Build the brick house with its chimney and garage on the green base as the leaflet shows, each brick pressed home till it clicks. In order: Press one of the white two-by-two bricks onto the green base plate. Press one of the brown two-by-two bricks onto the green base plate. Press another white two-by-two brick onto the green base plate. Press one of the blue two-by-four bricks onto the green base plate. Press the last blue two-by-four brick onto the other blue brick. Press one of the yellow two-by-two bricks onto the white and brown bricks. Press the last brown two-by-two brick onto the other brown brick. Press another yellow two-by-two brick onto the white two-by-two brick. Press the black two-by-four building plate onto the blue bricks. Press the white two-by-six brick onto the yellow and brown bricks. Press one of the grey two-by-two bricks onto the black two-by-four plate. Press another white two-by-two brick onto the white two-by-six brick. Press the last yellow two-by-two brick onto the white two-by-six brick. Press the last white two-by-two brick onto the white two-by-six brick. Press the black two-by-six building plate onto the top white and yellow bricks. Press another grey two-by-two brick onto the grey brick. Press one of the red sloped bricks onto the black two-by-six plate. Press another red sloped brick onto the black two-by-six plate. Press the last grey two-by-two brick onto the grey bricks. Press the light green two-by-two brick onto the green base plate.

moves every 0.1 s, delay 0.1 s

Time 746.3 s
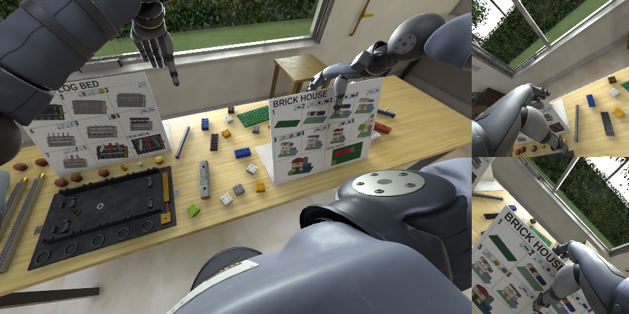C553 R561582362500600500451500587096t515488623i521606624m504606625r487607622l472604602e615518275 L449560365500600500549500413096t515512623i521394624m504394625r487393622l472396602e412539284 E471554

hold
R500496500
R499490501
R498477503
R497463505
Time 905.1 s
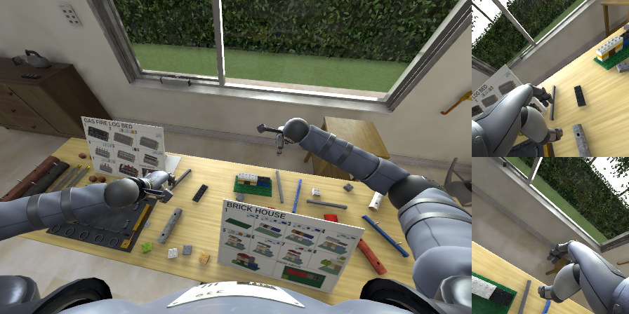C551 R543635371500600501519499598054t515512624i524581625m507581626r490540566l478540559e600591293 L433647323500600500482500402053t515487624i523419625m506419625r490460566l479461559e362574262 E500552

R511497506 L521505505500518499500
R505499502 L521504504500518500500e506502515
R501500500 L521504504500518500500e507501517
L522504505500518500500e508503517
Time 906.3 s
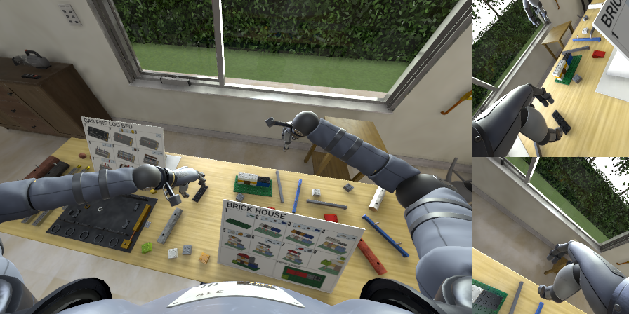C551 R547634374500600500519500598054t515512624i524581625m507581626r490540566l478540559e601590292 L453652328500600500430500429053t515487624i523419625m506419625r490460566l479461559e369576276 E500552

L509505502500507500500
L519509504500515500500
L522511506500518500500
L522513506500519500500
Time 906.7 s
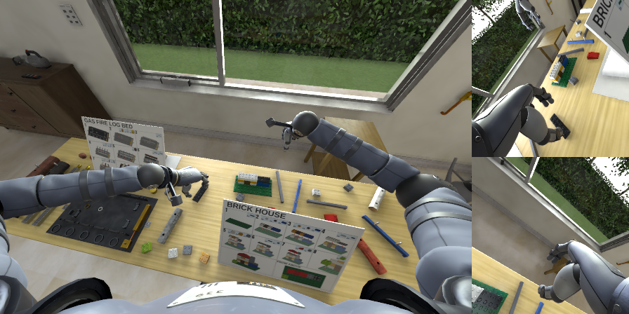C551 R548633374500600500519500598054t515512624i524581625m507581626r490540566l478540559e601590293 L457654329500600500423500437053t515487624i523419625m506419625r490460566l479461559e372577280 E500552

L522514505500519500500
L521514504500518500500
L521514504500518500500
L522514505500518500500
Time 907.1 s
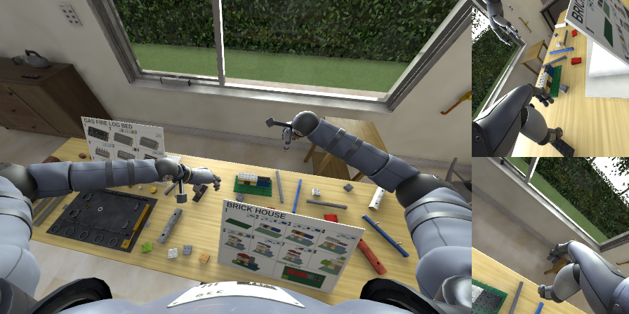C551 R547634374500600500519500598054t515512624i524581625m507581626r490540566l478540559e601590292 L467660331500600499408500461053t515487624i523419625m506419625r490460566l479461559e380576291 E500552

L522514505500518500500
L521514504500519500500
L521514504500519499500
L522514504500518499500
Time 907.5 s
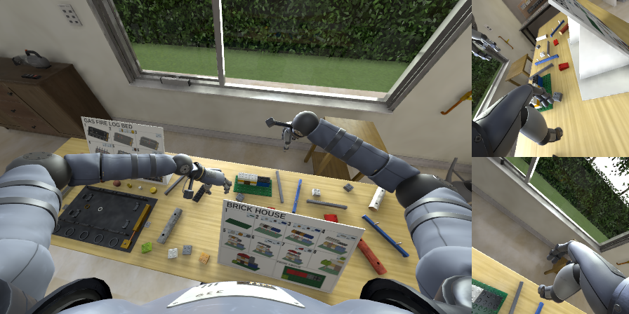C551 R547634373500600500519500598054t515512624i524581625m507581626r490540566l478540559e601590292 L476666333499600499401499488053t515487624i523419625m506419625r490460566l479461559e391580300 E500552

L522514504500518500500
L522514504501519500500
L522514504501519500500
L521514505501518500500e536513509
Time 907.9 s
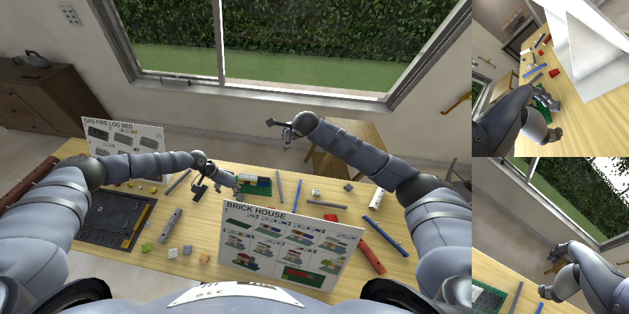C551 R547634374500600500519500598054t515512624i524581625m507581626r490540566l478540559e601590292 L487673335500600499402500519053t515487624i523419625m506419625r490460566l479461559e408590305 E500552

L520514505500517500500e537511508
L519514504500516500500e537511506
L516512503500514500500
L513510503501512500500
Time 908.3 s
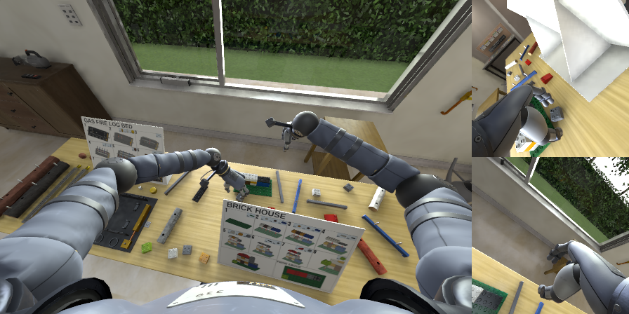C551 R547633373500600500519500598054t515512624i524581625m507581626r490540566l478540559e601590292 L496679337500600499410500543053t515487624i523419625m506419625r490460566l479461559e423595307 E500552

L510509502501509500500
L507509501500506500500
L503508501
L501506500
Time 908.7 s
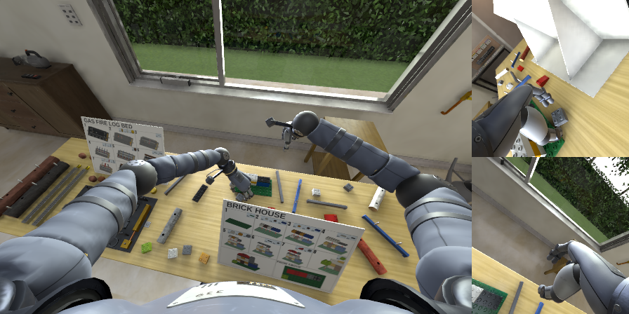C551 R547633374500600500519500598054t515512624i524581625m507581626r490540566l478540559e601590292 L500683338500600499416501554053t515487624i523419625m506419625r490460566l479461559e432598307 E500552

hold
L500502500
hold
hold
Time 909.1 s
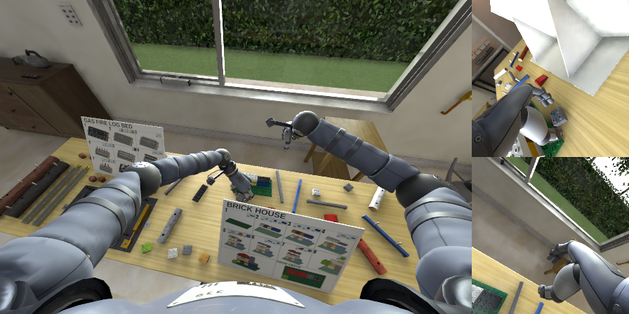C551 R547633374500600500519500598054t515512624i524581625m507581626r490540566l478540559e601590292 L500685338500600499416500554053t515487624i523419625m506419625r490460566l479461559e433598307 E500552

hold
L500505499501501500500t500491500i500508500m500508500
L500510498501502500500t500487500i500512500m500512500
L500511498501502500500t500488500i500512500m500512500
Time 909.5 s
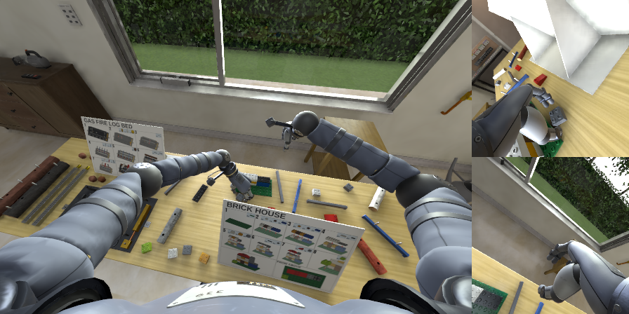C551 R547633374500600500519500598054t515512624i524581625m507581626r490540566l478540559e601590292 L500687337500600500417500555040t515481625i523426626m506425625r490460566l479461559e434600306 E500552

L500509500t500489500i500512500m500512500
Lt500495500i500506500m500505500
Lt500494498i500504499m500502499
Lt502475491i498511496m500509495r500500497l500500498
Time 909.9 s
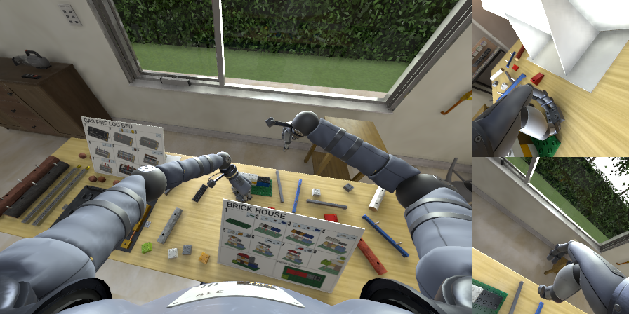C551 R547633374500600500519500598054t515512624i524581625m507581626r490540566l478540559e601590293 L500689338500600501417500556028t515476625i524433626m506433626r490460566l479461559e436601305 E500552

L499501500t505460482i497519493m499518492
Lt506457478i497523491m499521490r500500497l501500497
Lt506457478i497525490m499522490r500500497
Lt505457479r500500497l501499498
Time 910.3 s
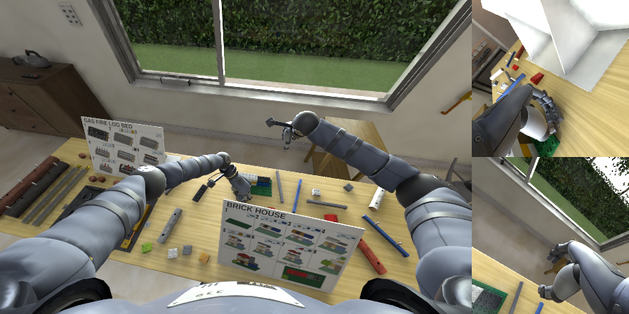C551 R547633373500600500519500598054t515512624i524581625m507581626r490540566l478540559e601590292 L500690337500600501417500556025t515473624i523433625m506432625r490460563l479461557e436601305 E500552

Lr500500497l501499498
Lr500500497l500500498
L500495500t506457478l500500498
L500489500r500499497l500500498
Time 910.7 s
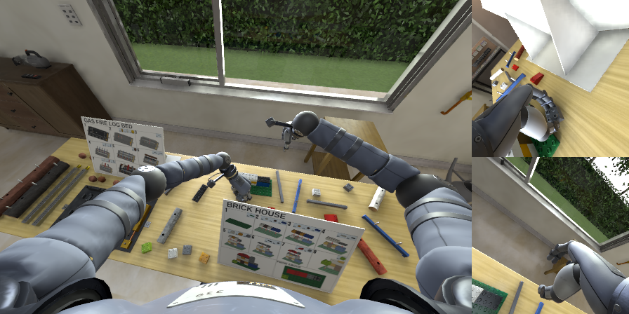C551 R547633374500600500519500598054t515512624i524581625m507581626r490540566l478540559e601590292 L500689337500600501417500556025t515473624i523433625m507433625r490460560l479460554e436601305 E500552

L500480501
L501473502500498500500l500499498e485485508
L507472507500493500500e489483509
L512476512499487500500r499499499e495485507
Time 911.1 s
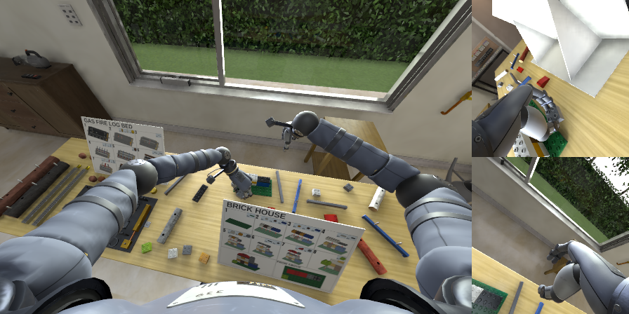C551 R547633374500600500519500598054t515512624i524581625m507581626r490540566l478540559e601590292 L500680338500600501416499554025t515473624i523433625m507433625r490459557l479459552e430597308 E500552

L515482514499483500500
L516487516500482500500
L517490516500481499500r500498499l500499499
L517491516500481499500
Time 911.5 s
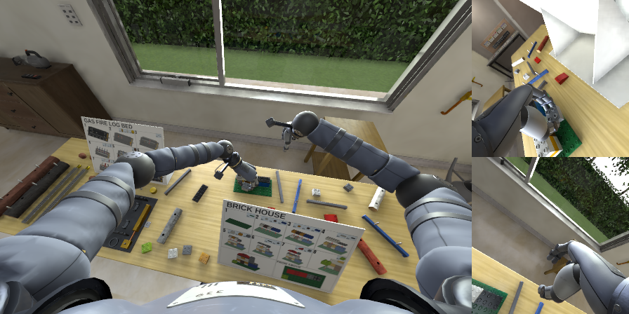C551 R547634374500600500519500598054t515512624i524581625m507581626r490540566l478540559e601590292 L507673345500600500405500531025t515473624i523433625m507433625r490458557l478459551e430592310 E500552

L515492514500481500500
L513494512500481500500
L512495510500481500500
L510496508500481500500e502487506
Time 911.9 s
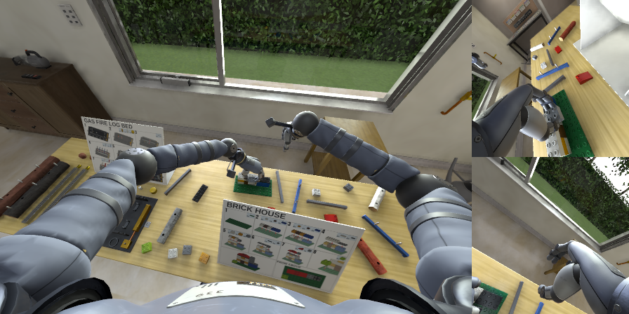C551 R547634374500600500519500598054t515512624i524581625m507581626r490540566l478540559e601590292 L513670351500600499400500502025t515473624i523433625m507433624r490457556l478458550e431590311 E500552

L509497507501481500500
L508498506500481500500
L506499504500481500500
L505499503500481500500
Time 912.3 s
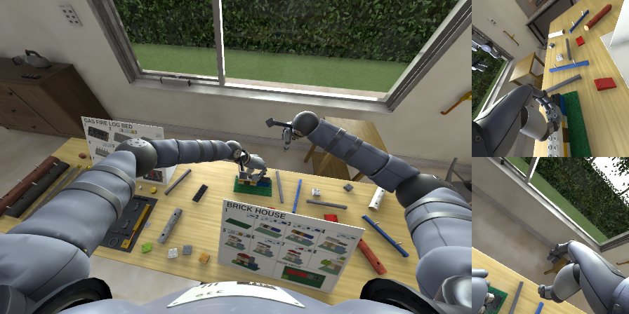C551 R547634374500600500519500598054t515512624i524581625m507581626r490540566l478540559e601590292 L517669354500600500404500473025t515473624i523433625m507433624r490457556l478458550e433584314 E500552

L505500502500481500500e508486505
L505500503500481500500e506496502
L505500503500481500500
L505500503500480500500
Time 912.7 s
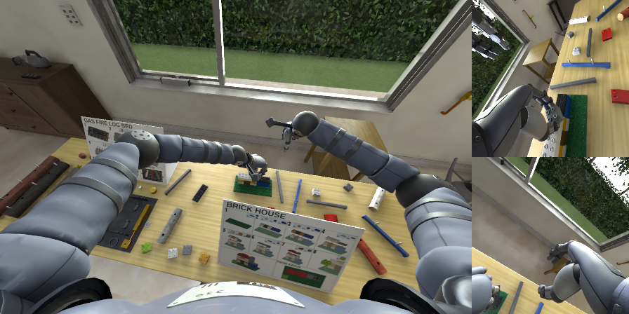C551 R547633373500600500519500598054t515512624i524581625m507581626r490540566l478540559e601590292 L519669355500600500415500448025t515473624i523433625m507433624r490457556l478458550e436578316 E500552

L505500503500480500500
L505500503500481500500
L505500503500481500500
L505500503500481500500
